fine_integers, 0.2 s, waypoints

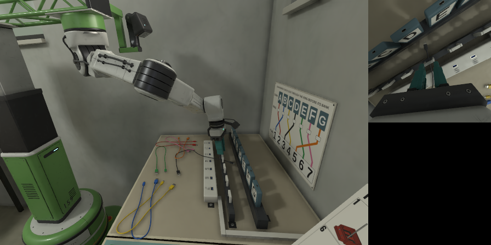R 839 31 93, 15 -5 -99, -37 -93 -1, 22. Base. Camera 751 -680 514, -10 93 -36, 99 9 -6
83886,3079,9336,30568,-5833,2383,2244,0,0,0

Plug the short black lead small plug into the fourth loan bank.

85745,2949,9408,29549,-10358,675,2243,-8,-3,-1
